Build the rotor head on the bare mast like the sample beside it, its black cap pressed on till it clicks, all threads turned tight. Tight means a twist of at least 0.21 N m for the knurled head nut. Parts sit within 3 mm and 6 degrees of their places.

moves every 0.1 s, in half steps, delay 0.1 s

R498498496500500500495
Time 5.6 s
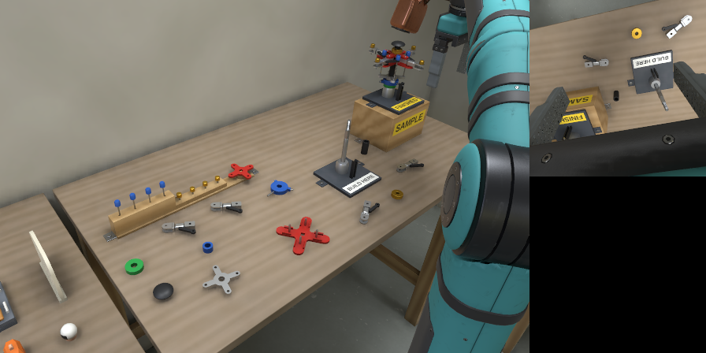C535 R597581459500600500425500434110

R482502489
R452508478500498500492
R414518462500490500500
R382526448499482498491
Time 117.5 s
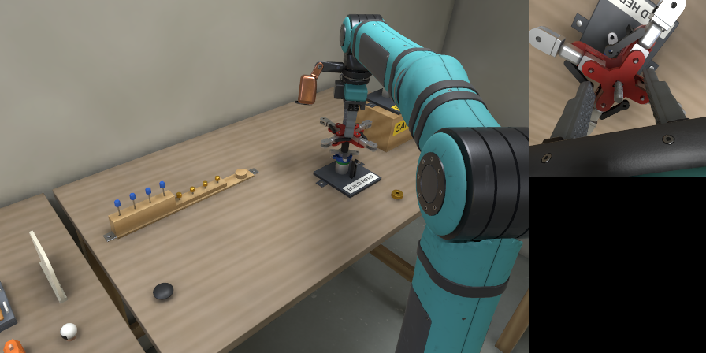C535 R554624479500600500491500400052

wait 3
R499474498
R501452497
R509434491500498500500
R524438480500496500500
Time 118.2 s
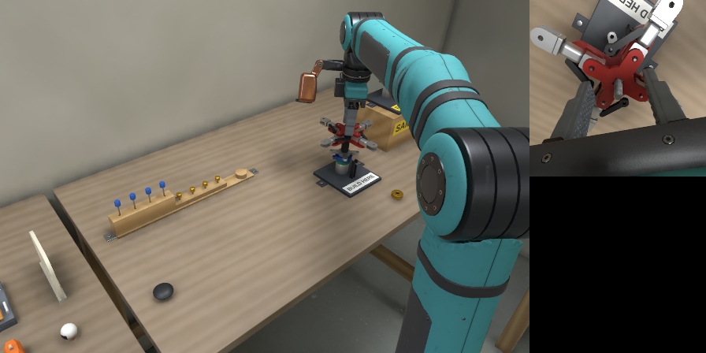C535 R554620479500600500491500400052

R555472457500484500500
R583508436500470500500
R608544418500456500500
R614562413500448500500
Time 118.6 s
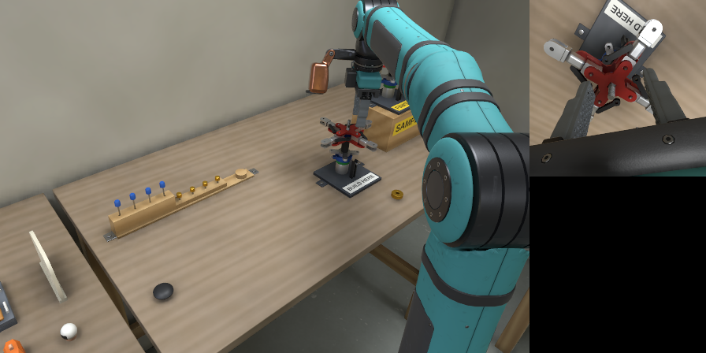C535 R563616473500600500501500400052

R611572416500446500500
R600578426501448497500
R578590440499454498500
R558600454499462498500
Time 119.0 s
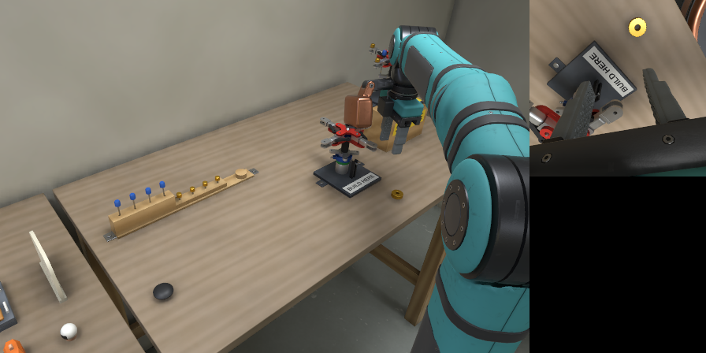C535 R580628460499600500530501405052

R533596472499474498500
R519580485
R507550492502494499500
R503524497500498500500
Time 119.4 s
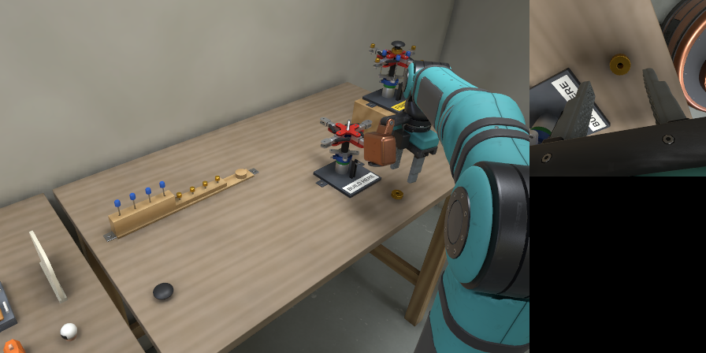C535 R586643456500600500544500410052

hold
hold
hold
R496520495
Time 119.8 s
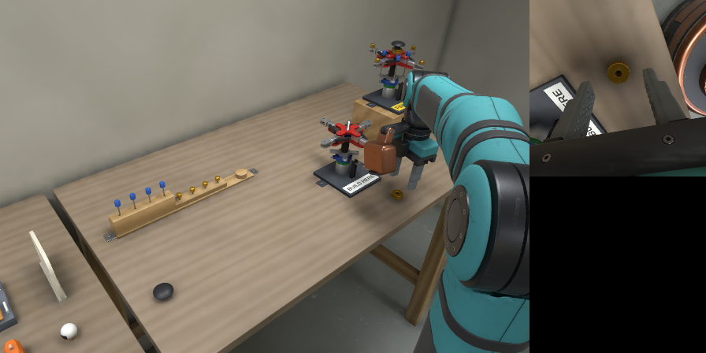C535 R586645455500600500544500410052

R493542494
R492554493
R495550494
R498534496
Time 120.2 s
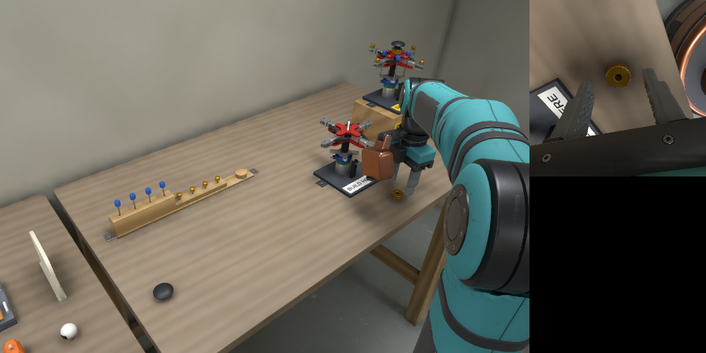C535 R585652455500600500544500410052

R498522496
R499510498
hold
hold
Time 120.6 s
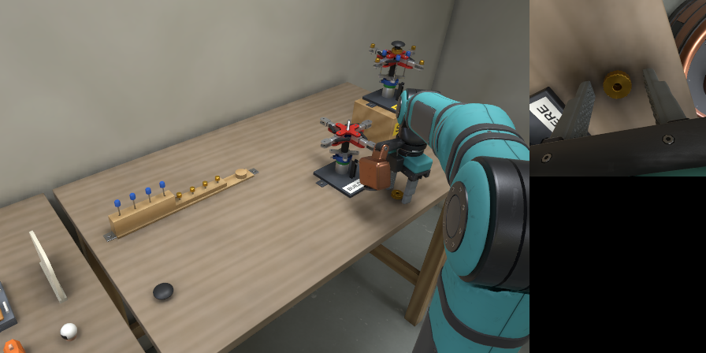C535 R585656455500600500544500410052

R499498498500500500460
R499498498500500500460
R499498498500500500460
R501498497500500500472
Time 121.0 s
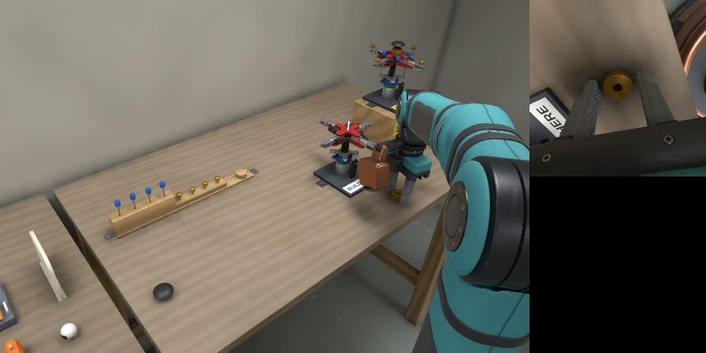C535 R585656455500600500544500410027

hold
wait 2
R499466498
R499432498502496499500
R497386499502486499500
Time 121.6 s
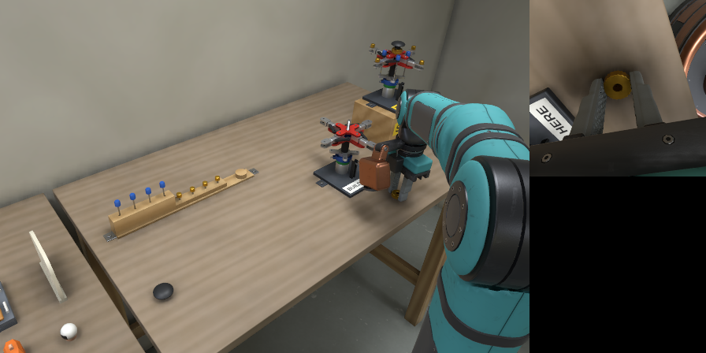C535 R585654455500600500544500410026

R496358500500472500500
R493338503500458500500
R488334508500450500500
R479346512500448500500
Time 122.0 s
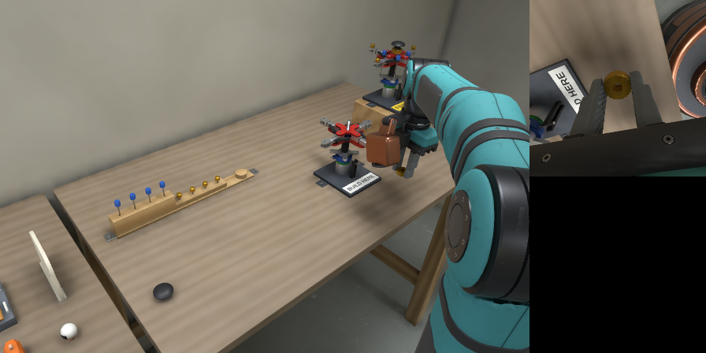C535 R584632456500600500558500418026

R471366518500450500500
R460402527500456500500
R447434538500462500500
R425466556500460500500
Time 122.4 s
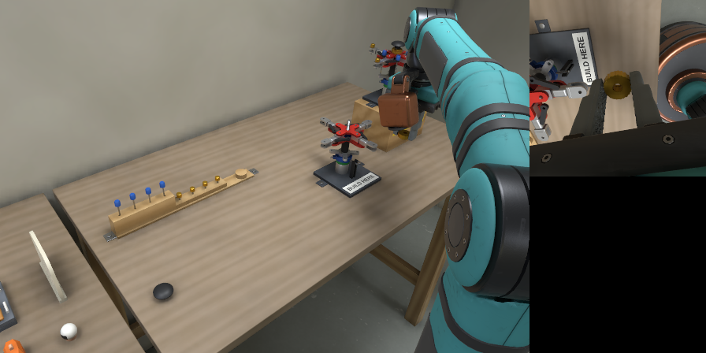C535 R580611459500600500577500437026

R402484574500454500500
R387498585500454500500
R385504586500460500500
R407516567500472500500
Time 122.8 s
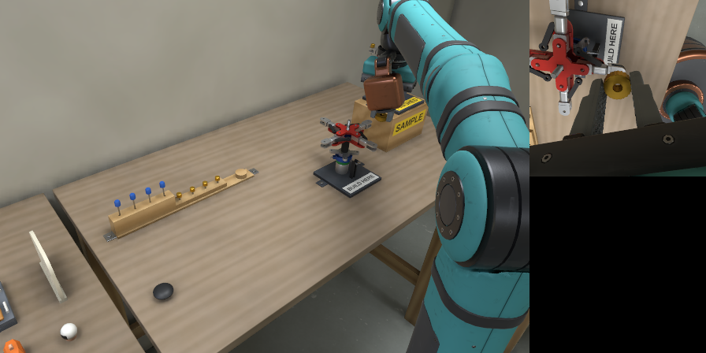C535 R565609471501600500590499457026

R435524545
R466522522501494502500
hold
R496502500
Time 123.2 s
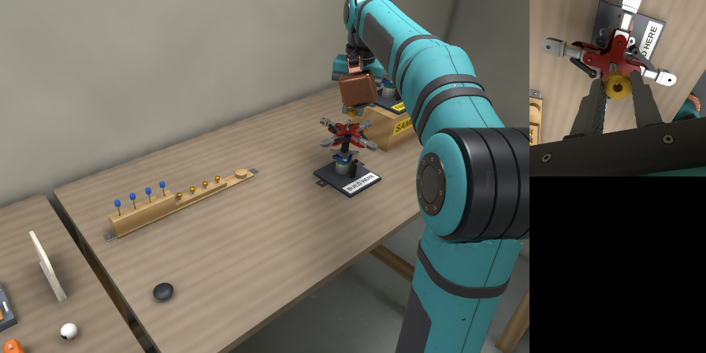C535 R554613479501600499594499466026

hold
hold
R499500498
R499504498
hold
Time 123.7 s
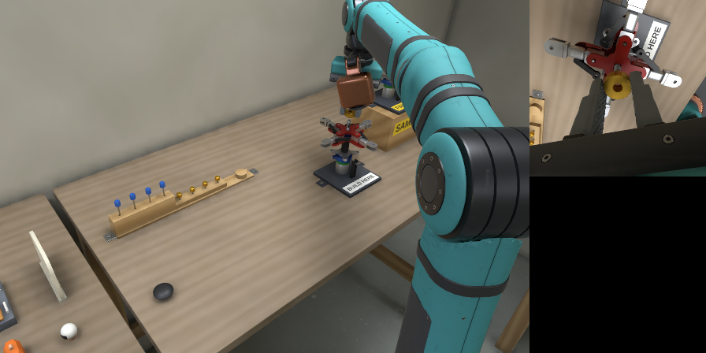C535 R554613479500600500594500466026

hold
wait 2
R501506497
R501516497
R501528497
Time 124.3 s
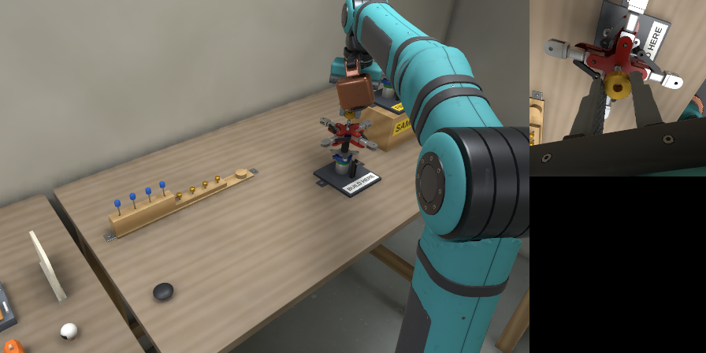C535 R554614479500600500594500466026

R500532496
R498528496
R498520496
hold
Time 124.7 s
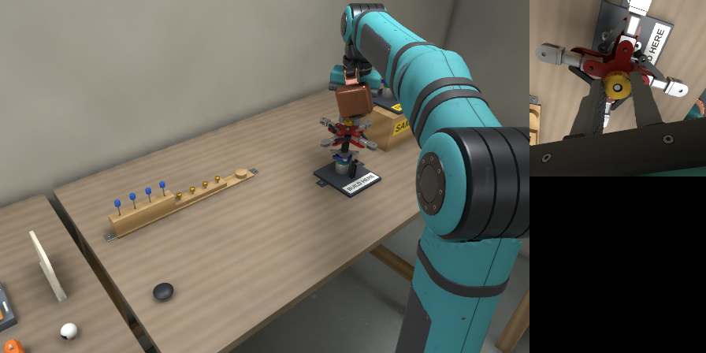C535 R554619479500600500594500466026

R501504497
hold
hold
hold
R501498497500546500500
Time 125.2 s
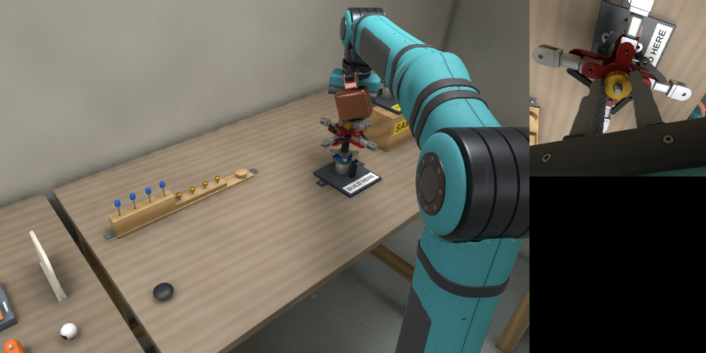C535 R554620479500600500594500466026

R501500497500592500500
R499500498500632500500
R499500498500644500500
R499500498500648500500
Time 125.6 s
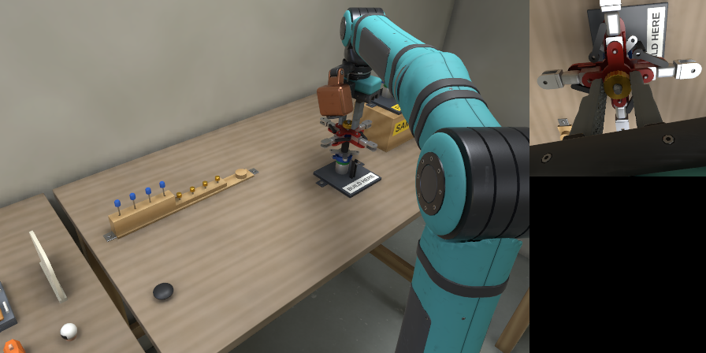C535 R554621479500600499560500420026

R499500498500650500500
R501500497500650500500
R501500497500650500500
R501500497500650500500
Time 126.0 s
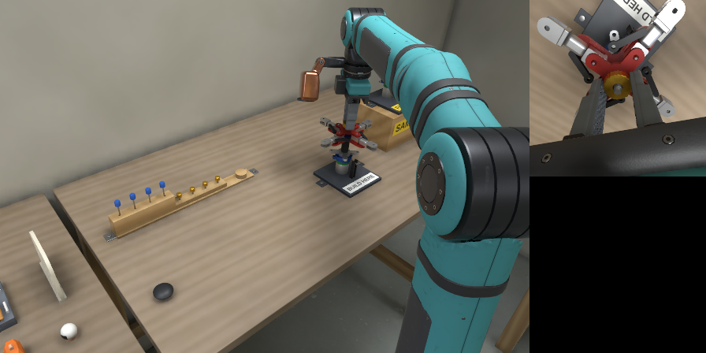C535 R554621479499600500481500402026

R501500497500650500500
R501500497500650500500
R501500497500650500500
R501500497500650500500
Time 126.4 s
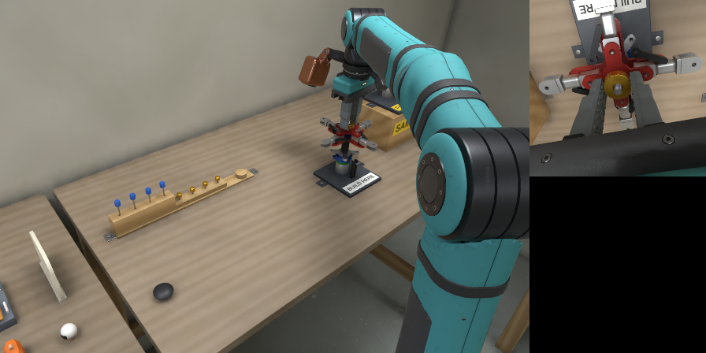C535 R554621479499600500415499448026

R499500498500650500500
R499500498500650500500
R501500497500650500500
R501500497500650500500
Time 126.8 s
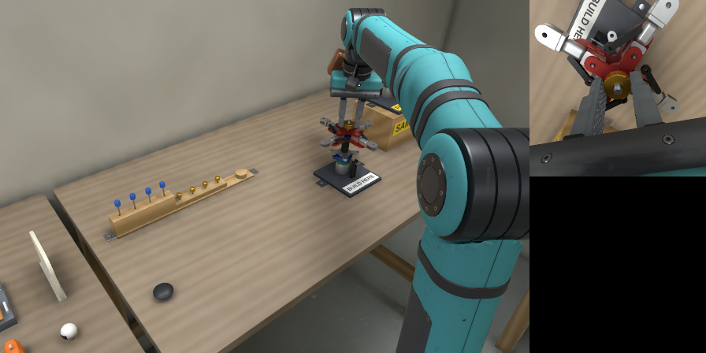C535 R554621479499600501404499528026

R501500497500650500500
R501500497500650500500
R501500497500650500500
R501500497500650500500
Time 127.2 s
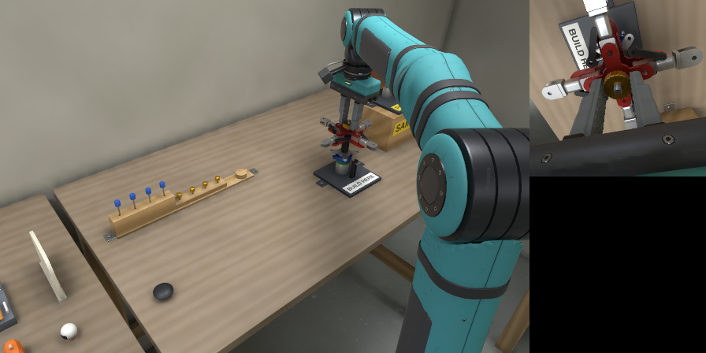C535 R554621479500600501456499590026

R501500497500650500500
R501500497500650500500
R501500497500650500500
R501500497500648500500
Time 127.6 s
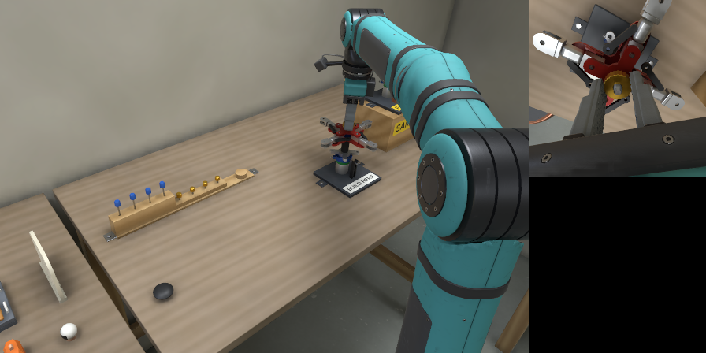C535 R554621479500600501537499593026

R501500497500648500500
R501500497500648500500
R501498497500618500500
R501498497500572500500
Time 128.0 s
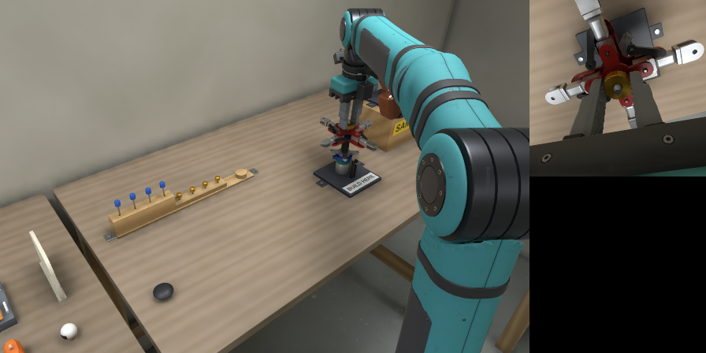C535 R554621479501600500592499539026

hold
hold
hold
hold
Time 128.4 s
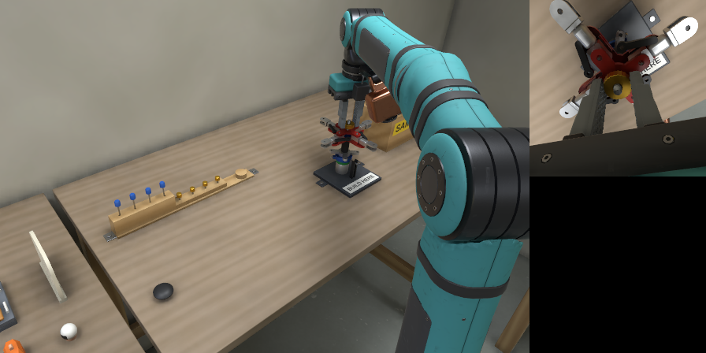C535 R554621479501600500596499526026

R501498497500456500510
R501498497500410500509
R499496498500372500500
R498496496500358500500
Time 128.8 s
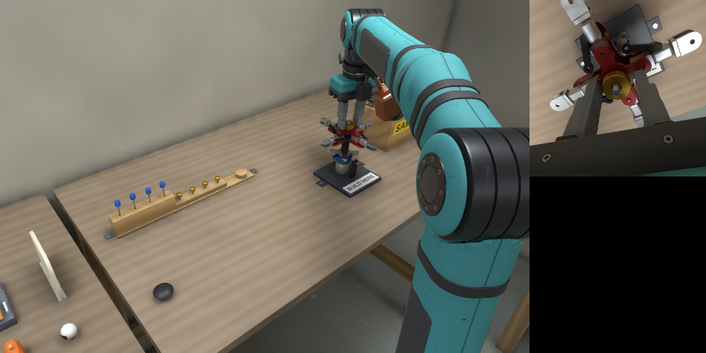C535 R554621479500600500580500559035

R498496496500356500500
R498496496500354500500
R499496498502356499500
R499496498502356499500
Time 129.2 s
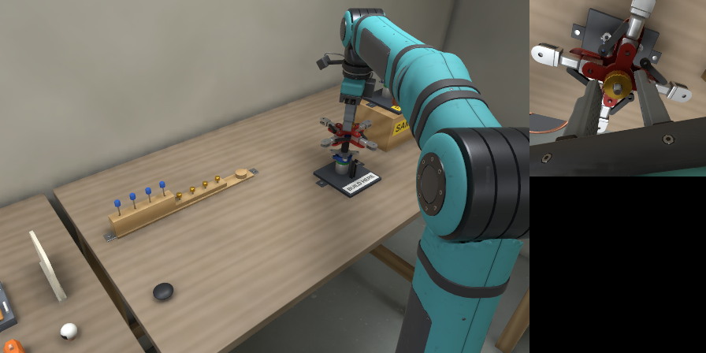C535 R554621479500600500512500599035

R501498497502356499500
R501498497500354500500
R501498497500354500500
R501496497500354500500
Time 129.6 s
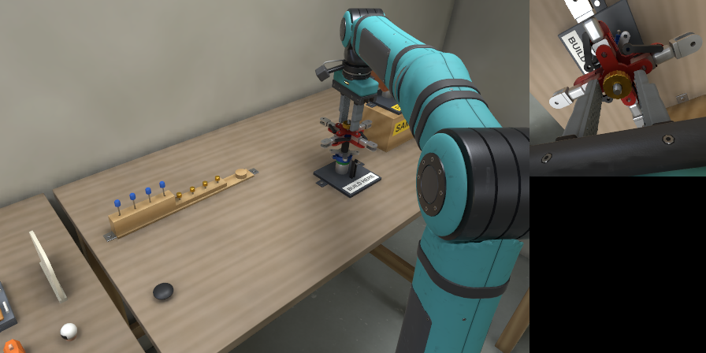C535 R554621479500600500437500577035

R498496496501354502500
R498496496501356502500
R498498496501356502500
R501498497500356500500
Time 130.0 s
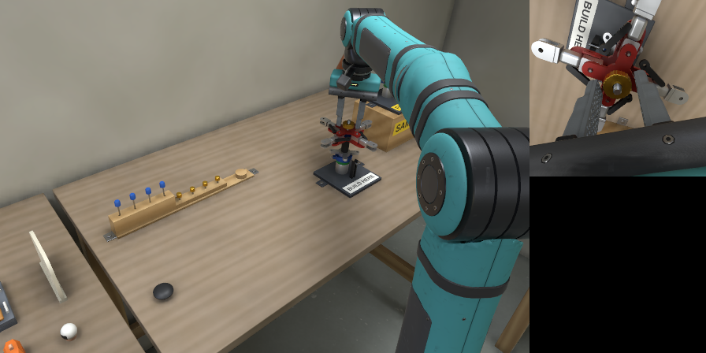C535 R554621479500600500400500507035

R501498497500354500500
R501496497500354500500
R501496497501354502500
R500496496501356502500
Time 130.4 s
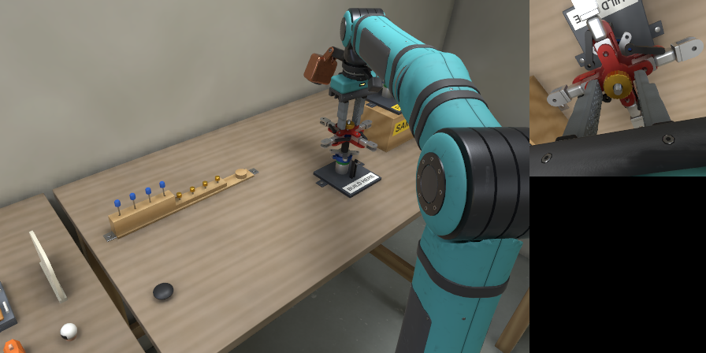C535 R554621479500600500426500432035

R500498496501356502500
R499498498500356500500
R499498498500354500500
R499498498500354500500
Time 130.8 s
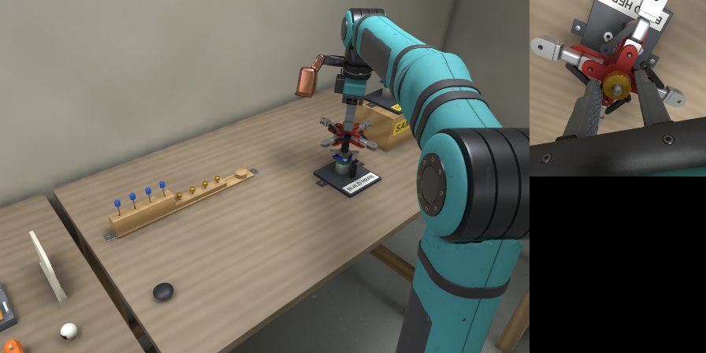C535 R554621479500600500498500400035

R501498497500354500500
R501496497500356500500
R501496497500384500500
R499496498499426498500
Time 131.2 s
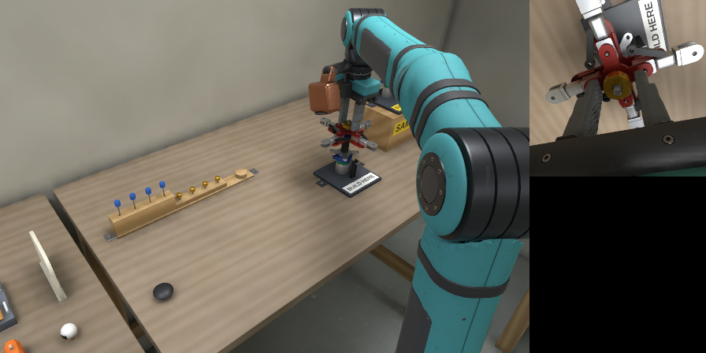C535 R554621479500600500570500428035

hold
hold
hold
R500498496
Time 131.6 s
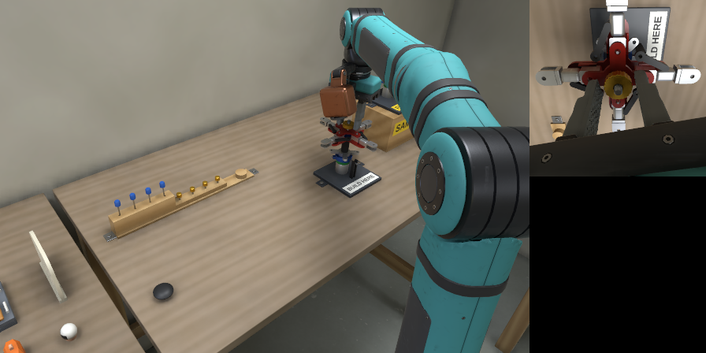C535 R554621479500600499579499439035

hold
hold
hold
R500498496
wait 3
R501496497501546502465
R501496497501590502500
R501496497500628500500
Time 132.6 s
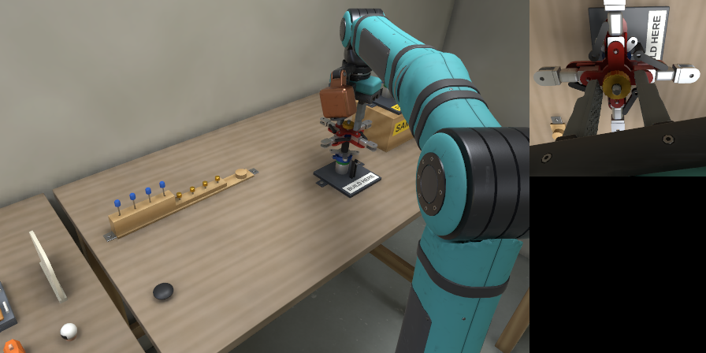C535 R554621479500600499573500431027

R501496497500642500500
R501496497500646500500
R502496495500648500500
R502496495500646500500
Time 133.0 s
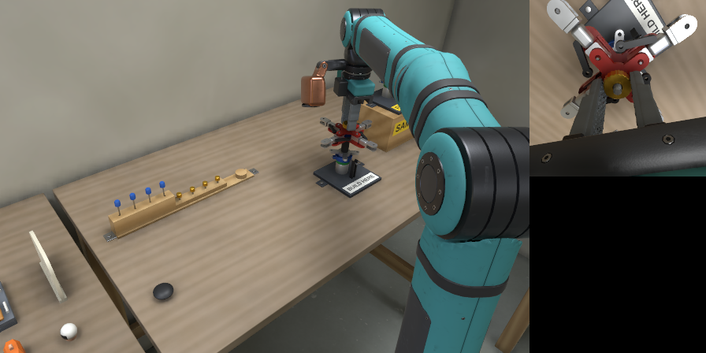C535 R554621479499600499504500400026

R502496495500646500500
R502496495500646500500
R502496495500646500500
R502496495499646498500
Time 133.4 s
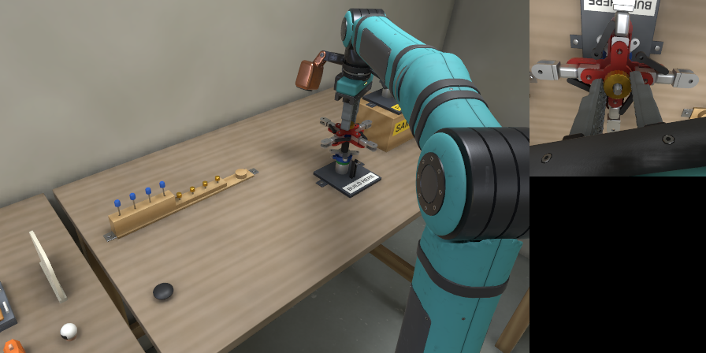C535 R554621479499600500430499428026

R502496495499646498500
R502496495499646498500
R502496495500646500500
R502496495500646500500
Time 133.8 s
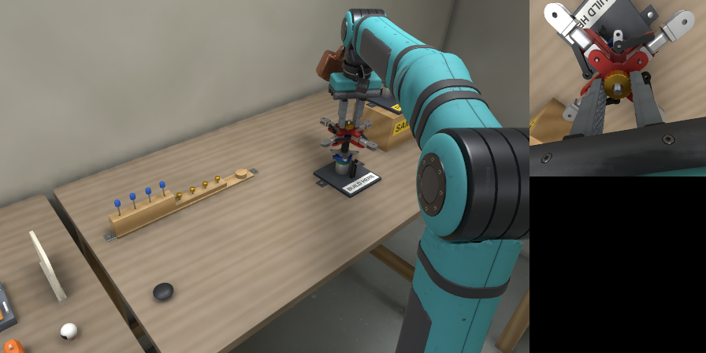C535 R554621479499600501400499501026

R502496495499646498500
R502496495500646500500
R500496496498648501500
R500496496498648501500
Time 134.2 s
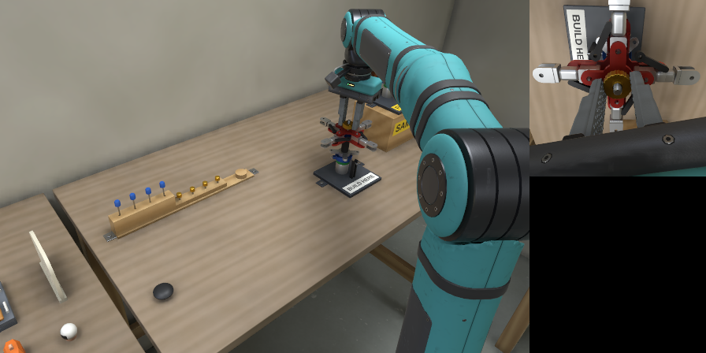C535 R554621479500600501432499573026

R500496496498646501500
R500496496500646500500
R500496496500644500500
R500496496500646500500
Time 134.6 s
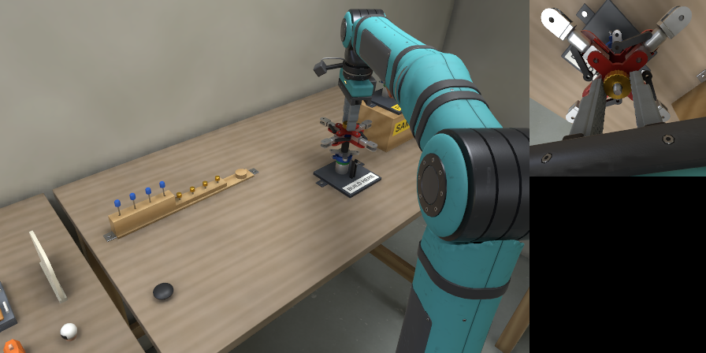C535 R554621479500600501507499600026

R500496496500646500500
R500496496498646501500
R500496496498644501500
R500496496500616500500
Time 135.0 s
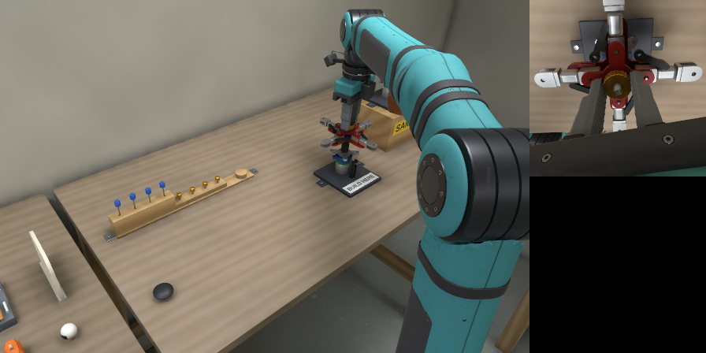C535 R554621479500600500577499563026

R500496496500574500500
hold
hold
hold
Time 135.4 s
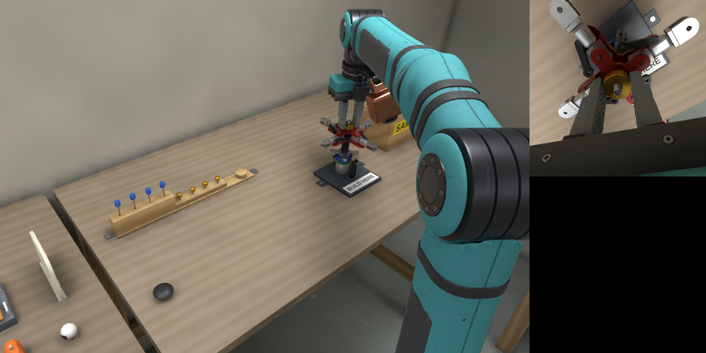C535 R554621479501600500597499526026

hold
R501496497500454500510
R501496497500408500509
R501498497500370500500
